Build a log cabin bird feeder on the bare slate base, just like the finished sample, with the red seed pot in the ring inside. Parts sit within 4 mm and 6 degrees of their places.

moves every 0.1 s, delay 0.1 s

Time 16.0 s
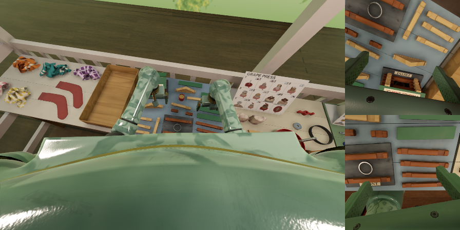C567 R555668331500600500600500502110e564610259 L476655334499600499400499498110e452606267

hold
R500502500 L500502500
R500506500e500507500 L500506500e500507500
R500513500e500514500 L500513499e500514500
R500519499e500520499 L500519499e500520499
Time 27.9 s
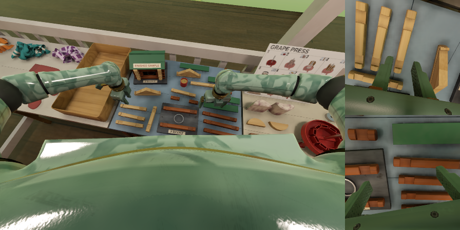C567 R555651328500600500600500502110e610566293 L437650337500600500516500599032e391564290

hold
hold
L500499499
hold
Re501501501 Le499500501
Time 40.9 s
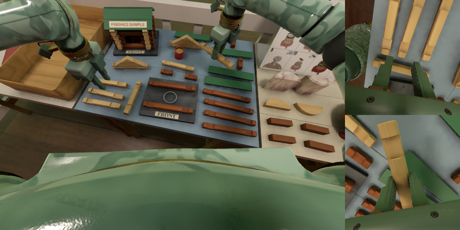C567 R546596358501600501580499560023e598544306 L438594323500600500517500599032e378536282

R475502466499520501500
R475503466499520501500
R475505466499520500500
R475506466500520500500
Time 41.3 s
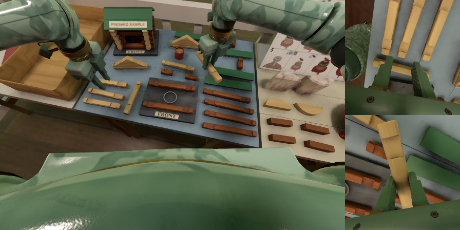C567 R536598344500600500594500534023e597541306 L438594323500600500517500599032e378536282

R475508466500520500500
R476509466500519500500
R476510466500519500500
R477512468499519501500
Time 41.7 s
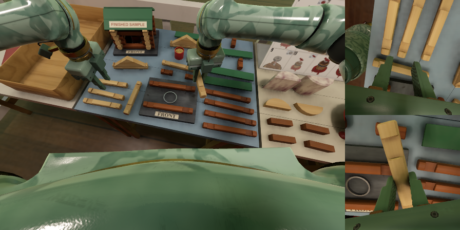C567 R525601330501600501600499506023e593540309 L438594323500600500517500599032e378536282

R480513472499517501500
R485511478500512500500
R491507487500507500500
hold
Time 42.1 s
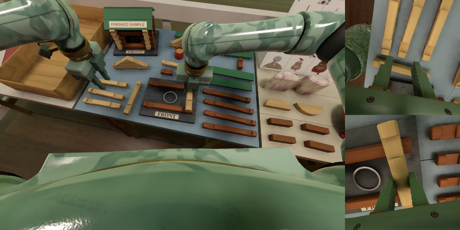C567 R517607319501600500599499484023e588541310 L438594323500600500517500599032e378536282

hold
hold
hold
R499504500
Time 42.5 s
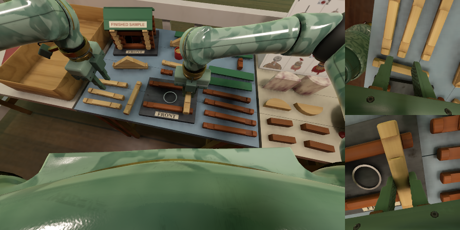C567 R517607319500600500599500483023e588542310 L438594323500600500517500599032e378536282

R499509500500501501500
R499512500e501513498
R500512499
R500509499
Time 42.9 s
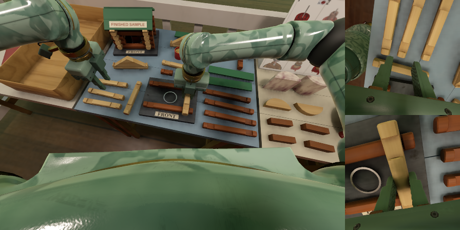C567 R517612319499600499598500482023e588546310 L438594323500600500517500599032e378536282

R500506499
R500502500
hold
hold
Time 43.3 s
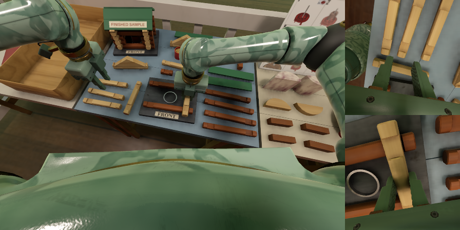C567 R517613319500600500598500483023e588547310 L438594323500600500517500599032e378536282

R500500500500500500513
hold
hold
R500499499
R501491499 L497502506
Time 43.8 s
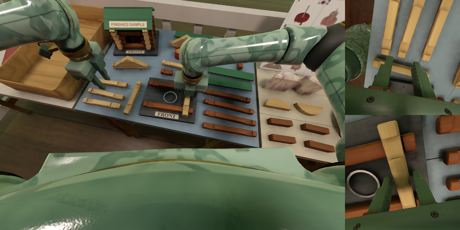C567 R517613319500600500598500483036e588547310 L438594323500600500517500599032e378536282

R502478500500498500500 L490508518
R507472501501494500500 L484516530
R514476501500488500500 L480524538
R520484502500483500497 L480527538
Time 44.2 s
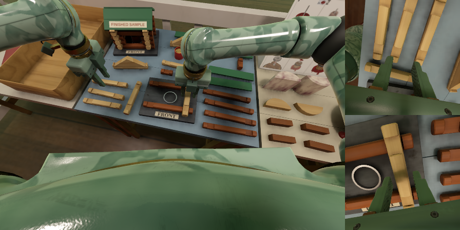C567 R520604319499600500600501491036e592541309 L432601334500600499517501599032e380540284

R522490502500481500500 L483525532501501500500
R522495502500481500500 L489517520
R522497502500481499500 L495508508
R522498502500482499500 L499501502
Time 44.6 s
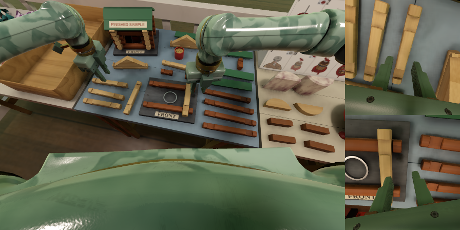C567 R528601320499600500599501516033e600540305 L427608343500600499518501598032e383545286

R522499501500482500500
R522500502500481500500e518508487
R522501502500481500500
R522501502500482499500
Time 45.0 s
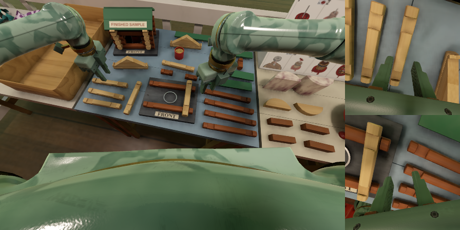C567 R539601321499600500589501546033e608543299 L426608343500600500518500598032e383545286

R522502502500482499500
R522502502500481500500
R522502502500481500500
R522502502500481500500
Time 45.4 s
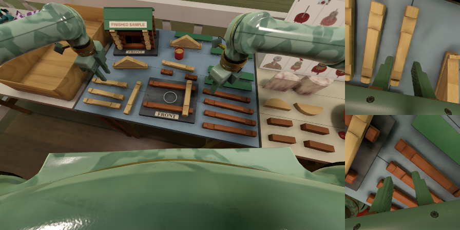C567 R547602322499600500575500566033e615545294 L426608343500600500518500598032e383545286

R522503502500482500500
R522504502500482500500
R522505502500482499500
R522506502500481499500
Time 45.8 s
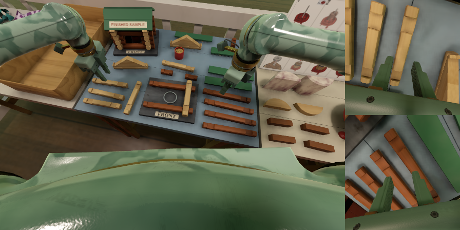C567 R556603323499600500555500584033e620546287 L426608343500600500518500598032e383545286

R521506502500481500500
R520506502500483500500
R517507501500486500500
R511505501501490500500
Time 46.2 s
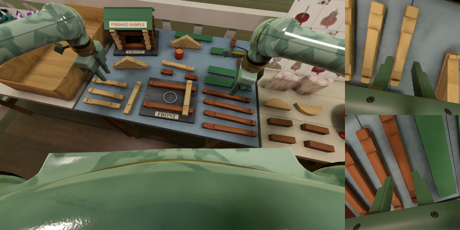C567 R566607324500600500529500596033e624548282 L426608343500600500518500598032e383545286

R505503500
R501500500
hold
hold
hold
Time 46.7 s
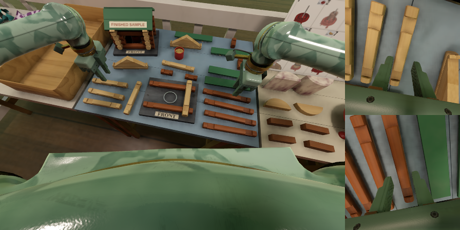C567 R567607325500600501526499597033e625548281 L427608343500600500518500598032e383545286

hold
hold
L500499499
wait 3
L499514499
L497527499
L497529499
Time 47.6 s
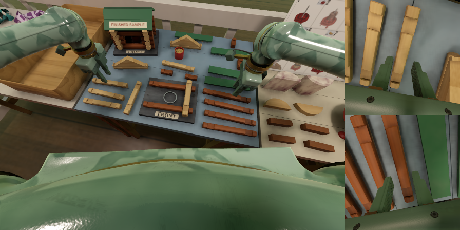C567 R567607325500600501526499597033e625548281 L426614343500600500518500598032e383547286

L499523499
L501515499
L501508499
L500503500
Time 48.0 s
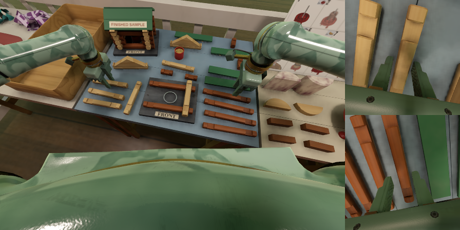C567 R567607325500600501526499597033e625548281 L426621343500600500518500598032e384551286

hold
hold
L500499500500500500467
hold
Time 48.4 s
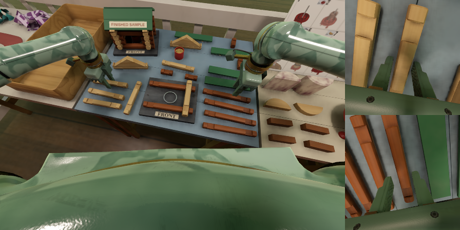C567 R567607325500600501526499597033e625548281 L426621343500600500518500598023e384551286

hold
hold
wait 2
L504486498500503500500
L509474496500507500500
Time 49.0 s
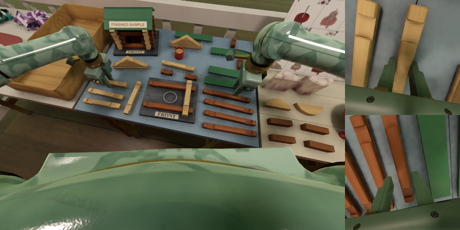C567 R567607325500600501526499597033e625548281 L426620342500600500519500598023e384550286

L516471494500513500500
L521478492499517500500
L523483492500519500500
L523486492500519500500
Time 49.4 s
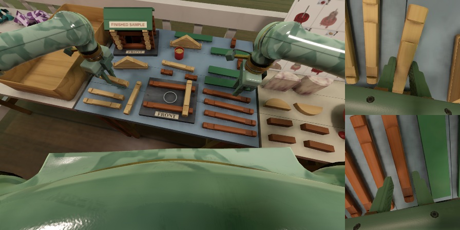C567 R567607325500600501526499597033e625548281 L434610340500600500541500591023e385547288

L523489491500519500500
L523492491500519500500
L522493492500519500500
L523493492499519499500
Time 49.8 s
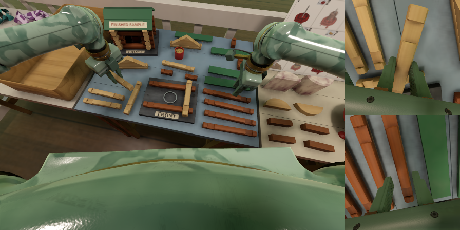C567 R567607325500600501526499597033e625548281 L444606337500600500565500576023e388546291

L523494492499519499500
L523495492500519500500
L522496492500519500500
L523496492500519500500
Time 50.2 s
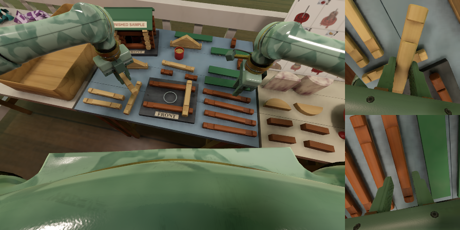C567 R567607325500600501526499597033e625548281 L454604333500600500583500555023e393546295

L523498492500519500500
L523499491500519500500
L523501491500519499500
L523502492500518499500
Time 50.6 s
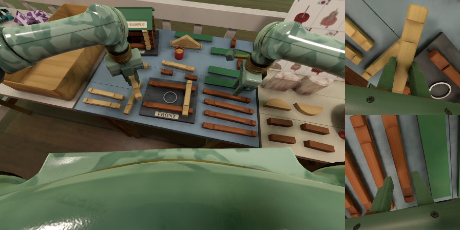C567 R567607325500600501526499597033e625548281 L464604330500600499596500526023e398548299

L523503492501519500500
L523503492501519500500
L523504491500519500500
L522505492500518500500
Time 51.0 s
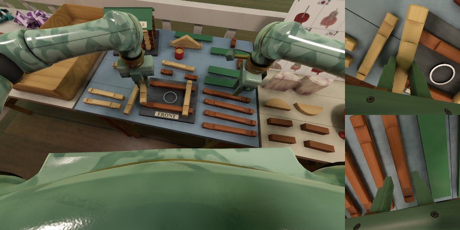C567 R567607325500600501526499597033e625548281 L473605327500600500600500502023e405550302

L519505493500516499500
L515505494500512499500
L508503496500507500500
hold
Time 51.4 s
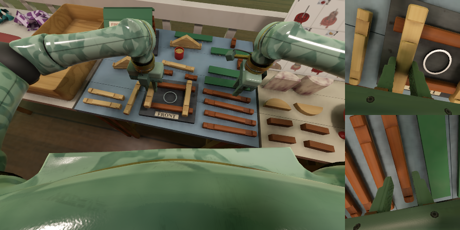C567 R567607325500600501526499597033e625548281 L479608324500600500599500484023e410553304

hold
hold
R500512499499501500500 L500506501
R501525498 L500512501501500500500
R501529498 L500514501
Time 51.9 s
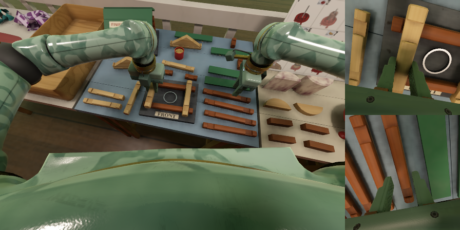C567 R567611325500600500526500596033e624550281 L479609325500600500599500483023e411555304

R500524499 L500513500
R499516499 L499509499
R499509499 L499506499
hold
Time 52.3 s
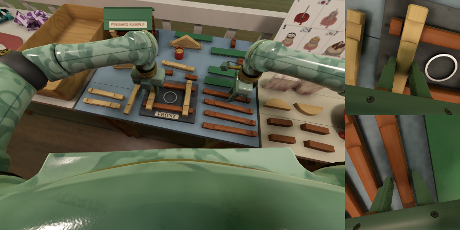C567 R567620324500600500526500596033e624554280 L479614325500600500599500483023e411558303

hold
hold
R500500500500500500467
hold
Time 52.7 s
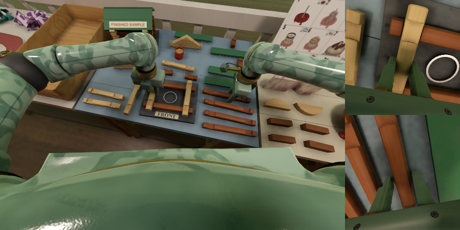C567 R567620324500600500526500596023e624554280 L479615325500600500599500483023e411558303

hold
hold
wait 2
L500500500500499500513
hold
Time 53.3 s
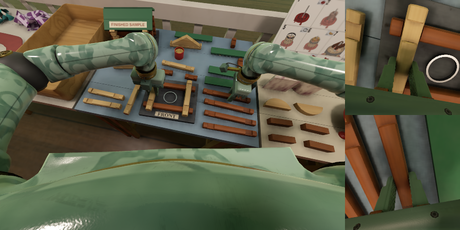C567 R567621324500600500526500596023e623554280 L479615325500600500599500484036e411558303

hold
hold
R498492500 L500492499
R494478501 L499478499500499500500
R486466502 L494469498500495500500
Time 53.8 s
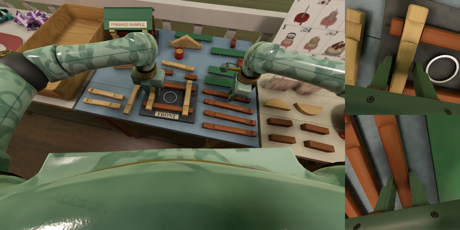C567 R566618324500600500527500596023e623553281 L479612325500600500599500484036e410555303

R476459504500499500500 L487468497500488500500
R465461506500498499500 L483472495500483500500
R456471508500498499500 L481478495500482500500
R450482509500498500500 L481482495499482500500
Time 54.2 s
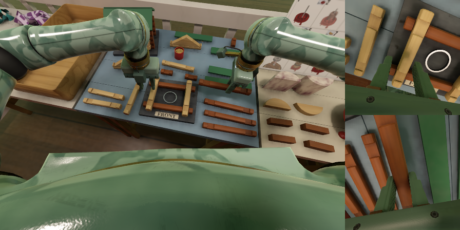C567 R552602327501600500525500597023e616547292 L473599323500600501600500506036e404545303

R446491509500497500500 L481483495499481500500
R445497509500497500500 L481484495500481500500
R445500509501497501500 L481485495500482500500
R446503509501498501500 L481485495499482500500
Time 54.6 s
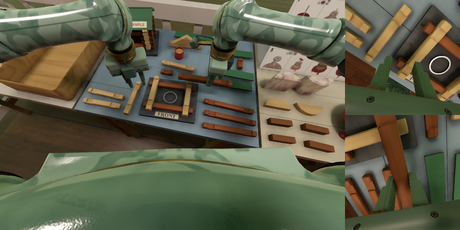C567 R532599330501600499521501598023e597546306 L466593322501600501595499530036e396538299

R445506509501498501500e450509519 L482485495499481500500
R450509508501498501500 L482486495500481500500
R460510506501498501500 L481487494500481500500
R474508504 L481487494499481500500
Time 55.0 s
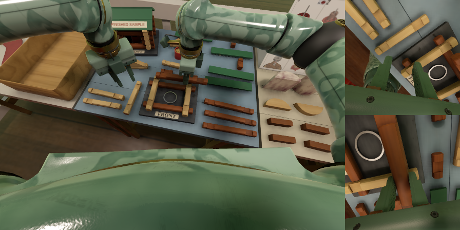C567 R511602334501600500518500598023e577548312 L458587320501600501583499555036e389532293

R489504502 L482488495499482501500
R498502501 L484490495499484501500
L487493496500486500500
L491496497500490500500
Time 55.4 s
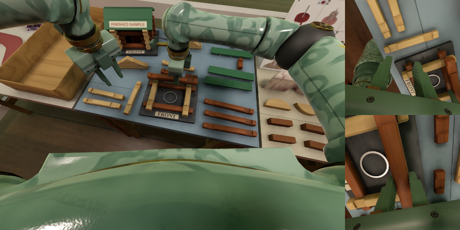C567 R506604335500600500518500598023e575550313 L451582318500600500567500574036e384528288

R500499499
hold
L500500500
hold
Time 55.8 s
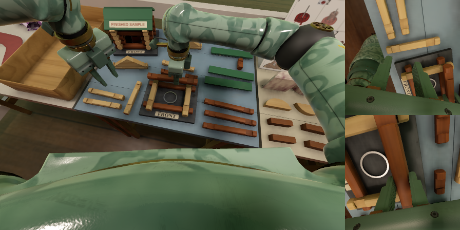C567 R506604335500600500518500598023e575550313 L449582317500600500562499578036e383528287

R500502500
R500507499
R500511499499499500500
R500513499
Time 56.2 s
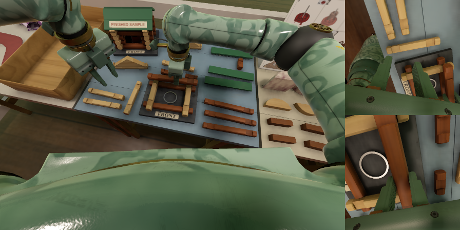C567 R506606335500600500517500598023e575551312 L449582317500600500562500578036e383528287

R500511499500500500500
R500507500
R500504500
hold
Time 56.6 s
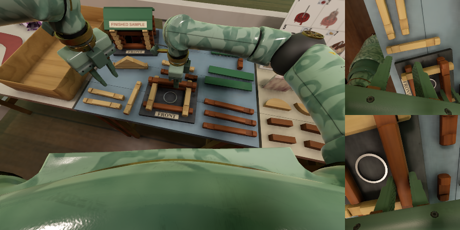C567 R506610335500600500517500599023e574554312 L449582317500600500562500578036e383528287

R500500499
hold
hold
R500500499500500500513
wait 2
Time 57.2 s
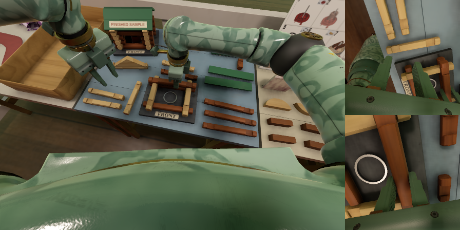C567 R506610335500600500517500599036e574554312 L449582317500600500562500578036e383528287

hold
R501492500 L504500503500503500535
R503479501 L511500509500507500500
R512471506 L517502516500512500500
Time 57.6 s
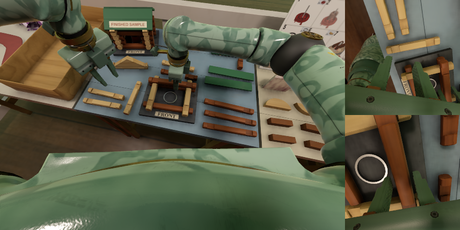C567 R506608335500600500517500599036e575551312 L450582318500600500564500576036e385528289

R526471513500501500500 L522505521500516500500
R538478518500501500535 L526508523500518500500
R545486520500501500500 L527510523501519500500
R547492521499501499500e530499490 L526512523501519500500
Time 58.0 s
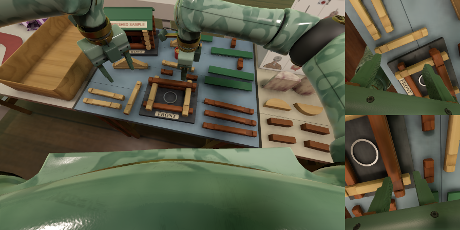C567 R518598341500600500518500598063e586545311 L460585327500600499580500559071e395532298

R547495522500502499500 L525513524501518500500
R547499522 L525514524501518500500
R546502521500501500500 L526514523501518500500
R546504521500501500500 L526515523501519499500
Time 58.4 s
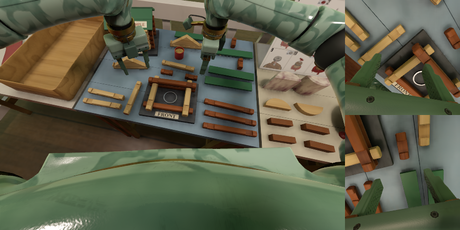C567 R540597351500600500520500598071e597546306 L472591339500600500595501532071e408538306

R547505521500502500500 L526517524501519499500
R547507521 L526518524501518500500
R546507522501501499500 L526519524501518500500
R546508522501501499500 L526520524501519500500
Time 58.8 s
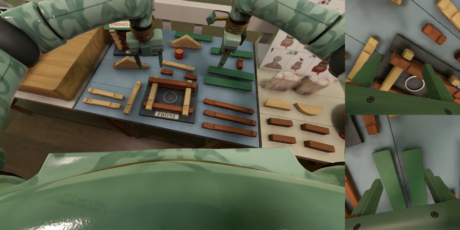C567 R558599359500600499522501598071e603548302 L481598347500600499600500509071e422546310

R546510521 L525522525501519499500
R546512521500502500500 L523521522501517499500
R544513521 L519520518501513500500
R540514519501501499500 L513515512502509500500
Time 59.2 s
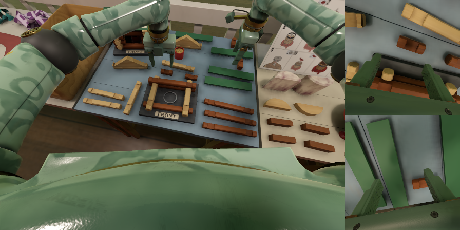C567 R580604369499600499524501597071e604550301 L492608358500600498598500482071e438552310

R532513515501501499500 L506507506
R521509510
R509504504
hold
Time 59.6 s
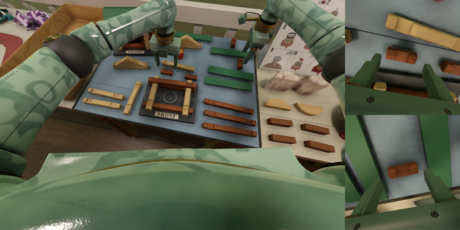C567 R590609373500600499525501597071e601551302 L494610359500600500598500478071e441553310

L500499499500501500500
hold
L500499500500500500500
hold
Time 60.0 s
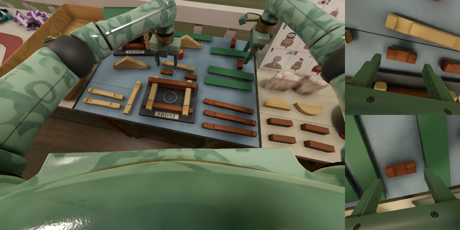C567 R590609374500600500525500597071e601551302 L494610359500600500597500477071e441553310

hold
L499510499
L498521498
R500500500 L498525498
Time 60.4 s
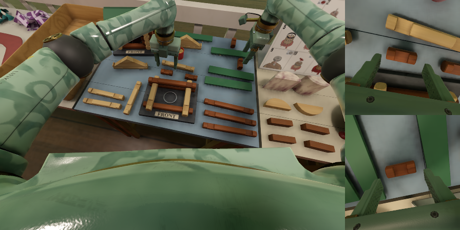C567 R590609374500600500525500597071e601551302 L493613359500600500597500478071e441556310

L499521499
L500514500
L500508500
hold
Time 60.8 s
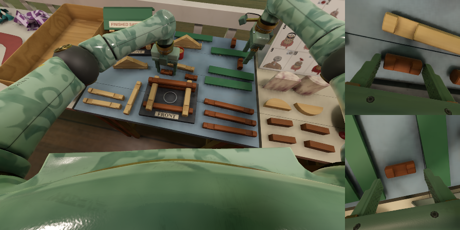C567 R590609374500600500525500597071e601551302 L493621359500600500597500477071e442559309

hold
L500499499
L500499499500499500460
L500499499500499500460
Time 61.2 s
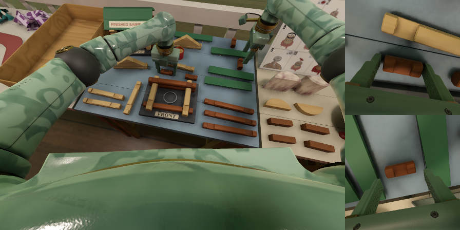C567 R590609374500600500525500597071e601551302 L493621359500600500597500478068e442559309

L500500500500500500460
L500500500500500500490
L500499499500500500490
L500499499500500500490
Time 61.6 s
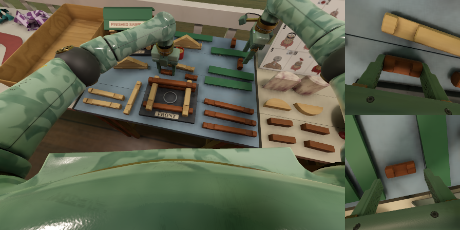C567 R590609374500600500525500597071e601551302 L493621359500600500598500478059e442559309

hold
hold
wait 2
L498485495
L496470490
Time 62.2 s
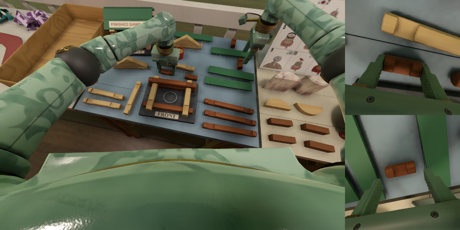C567 R590609374500600500525500597071e601551302 L493621359500600500598500478059e441559309

L493458481
L490457470500499500500
L486461460
L484472454498499500500
